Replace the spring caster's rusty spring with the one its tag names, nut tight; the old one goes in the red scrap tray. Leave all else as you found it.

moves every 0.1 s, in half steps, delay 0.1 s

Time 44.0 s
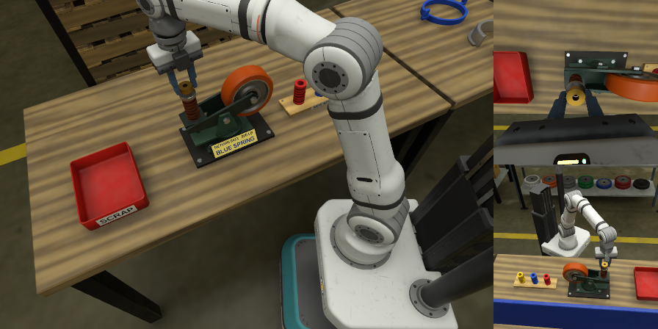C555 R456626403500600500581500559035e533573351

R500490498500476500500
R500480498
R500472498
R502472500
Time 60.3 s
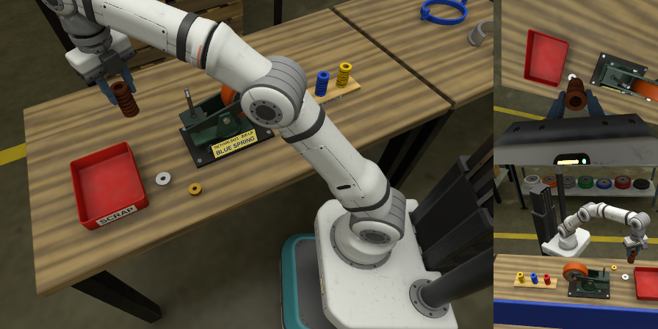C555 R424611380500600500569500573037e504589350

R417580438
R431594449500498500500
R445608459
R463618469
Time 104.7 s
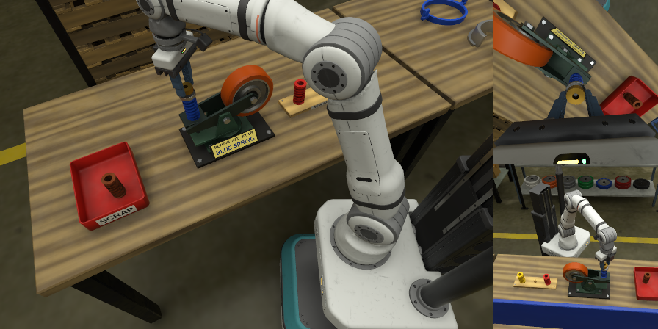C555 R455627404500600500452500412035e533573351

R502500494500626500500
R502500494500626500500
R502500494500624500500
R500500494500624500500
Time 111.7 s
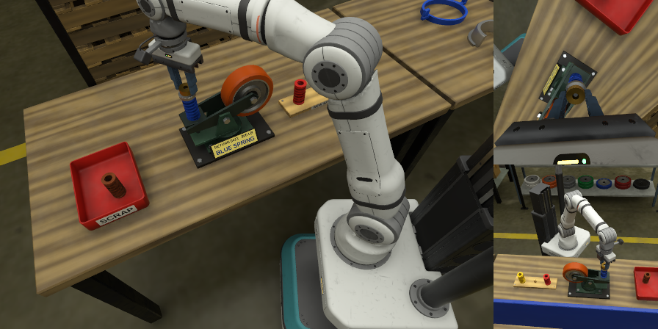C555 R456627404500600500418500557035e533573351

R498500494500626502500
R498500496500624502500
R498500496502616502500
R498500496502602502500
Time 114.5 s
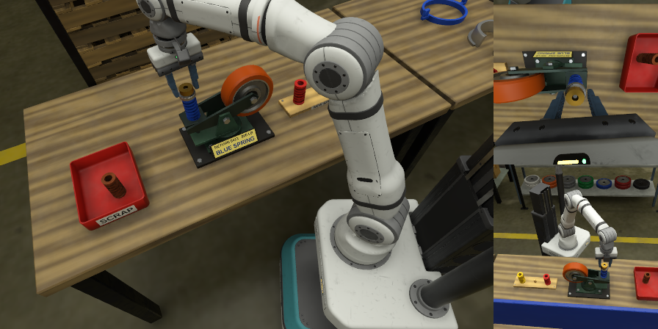C555 R456627403500600500426500433044e533573351

R500500500500374498500
R500500500500374498500
R500498500500376500500
R500498500498376500500
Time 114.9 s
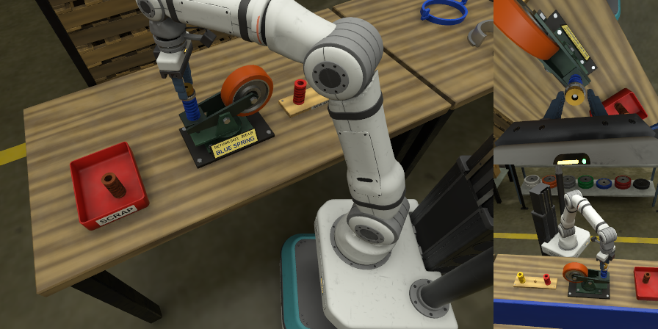C555 R456627403500600500495500400044e533573351

R500500500498374500500
R500500500500374498500
R500500500500376500500
R500500500500378500500
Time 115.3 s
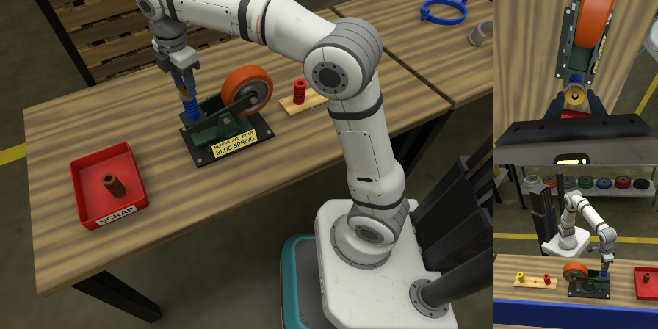C555 R456627403500600500575500434044e533573351

R500500502500384500500
R500500500500396500482
R500498500500436500500
R502500500500476500500
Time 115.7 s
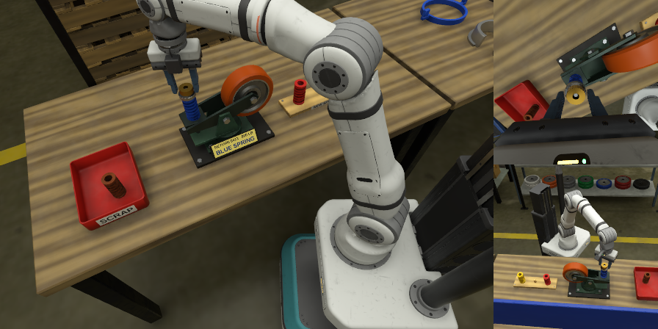C555 R456627403500600500600500506043e533573351

hold
hold
hold
R500500498500506500500
R500500498500542500500
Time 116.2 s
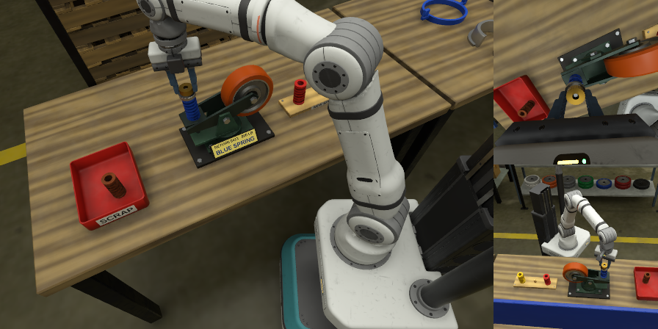C555 R456627403500600500600500509035e533573351

R500500498500582500500
R500500498500608500500
R500500498500620500500
R500500498500626500500
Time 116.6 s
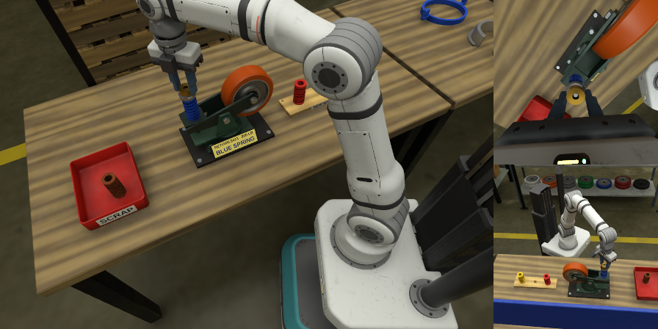C555 R456627403500600500582500443035e533573351

R502500498502628500500
R502500498502626500500
R502500498502626502500
R502500498502626502500
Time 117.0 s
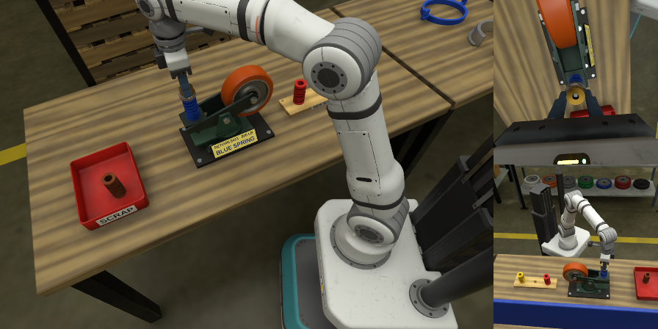C555 R456627403500600500519500402035e532573351

R502500498500628500500
R502500496500628500500
R502500496500626500500
R502500496500626500500
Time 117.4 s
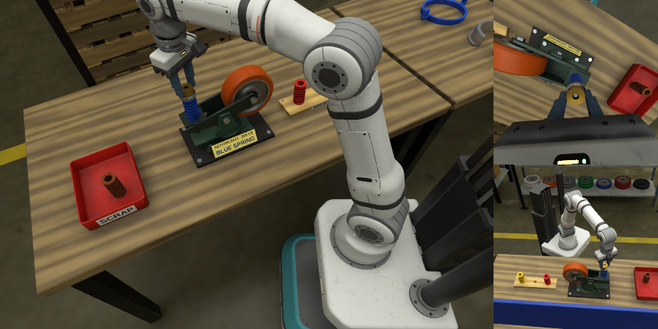C555 R456627404500600500434500425035e533573351

R502500496500626500500
R502500496500628500500
R500500496500628500500
R500500496500626500500
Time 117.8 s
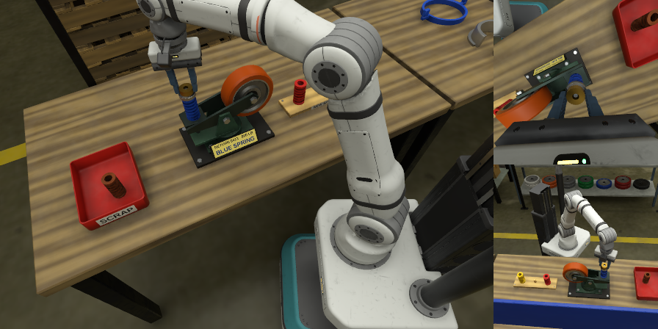C555 R456627404500600500400500504035e533573351

R500500496500626502500
R500500496500626502500
R500500496502626502500
R498500496502628502500
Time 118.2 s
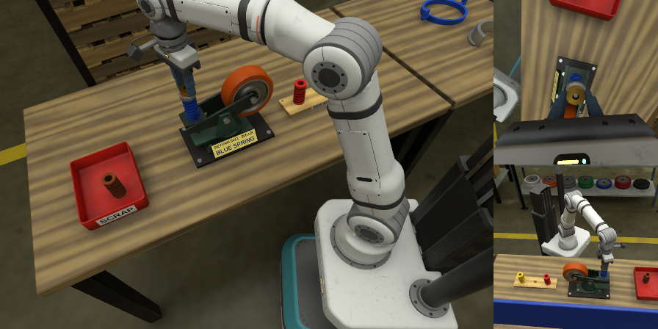C555 R456627403500600500441500580035e533573351

R498500496502626502500
R498500496500618502500
R498500496502604502500
R498500498502566500500
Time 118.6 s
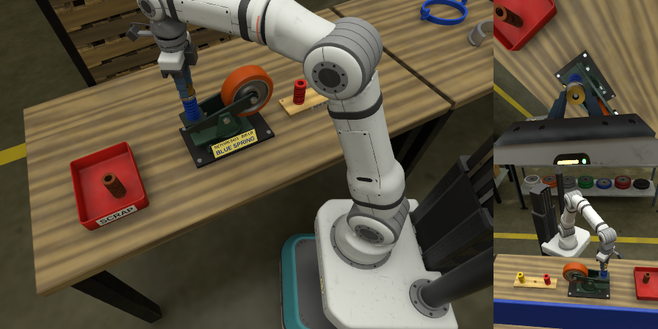C555 R456628403500600500522500598035e533573351

R498498498500526500500
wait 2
R498498498500500500510
R498498498500500500509
hold
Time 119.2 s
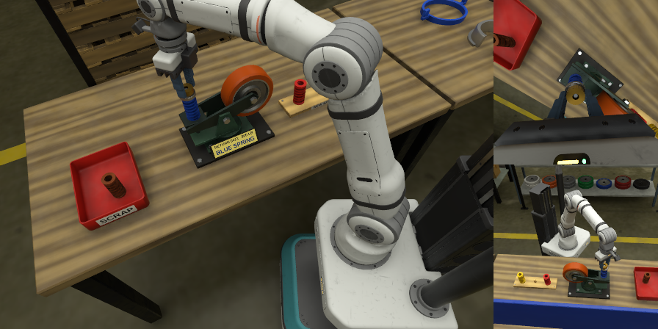C555 R456628403500600500540500591035e533573351

hold
R500500500500494500500
R500500500500460500500
R500500500500420500500
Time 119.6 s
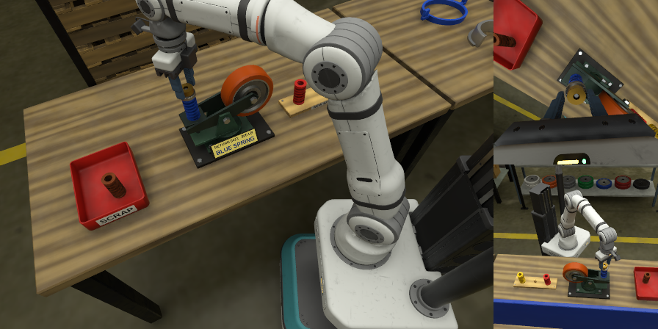C555 R456627403500600500539500592044e533573351

R502500500500392500500
R502500500500380500500
R500500500500376500500
R500500500498376498500
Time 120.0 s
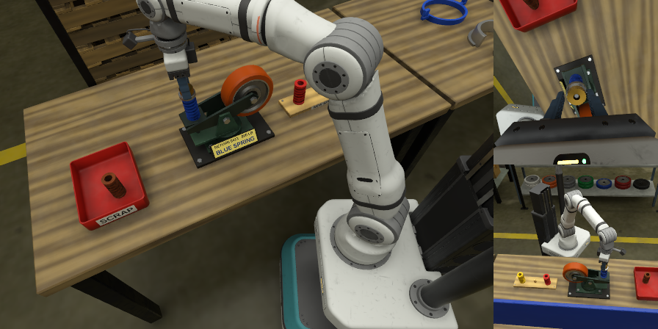C555 R456627403500600500471500596044e533573351

R500500500498376498500
R500500500500374500500
R500498500500374500500
R500498500500376500500
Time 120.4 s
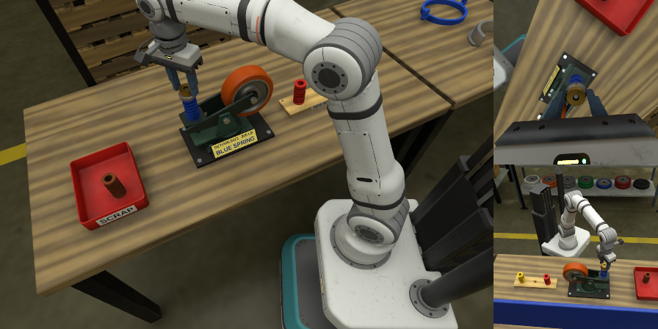C555 R456628403500600500404500527044e533573351

R500500500498376498500
R502500500498374498500
R500500500500374500500
R500500500500376500500
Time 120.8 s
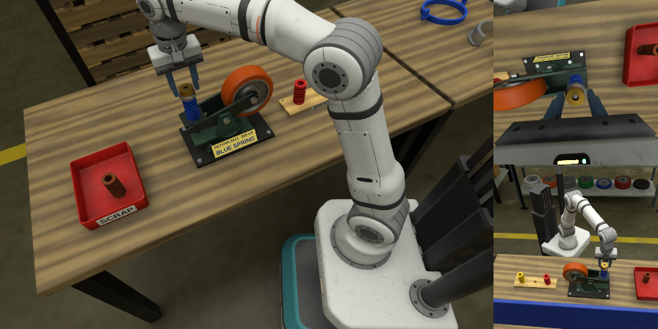C555 R456627403500600500413500451044e533573351

R500500500500376500500
R500500500500374498500
R500500500500374498500
R500498500500376500500
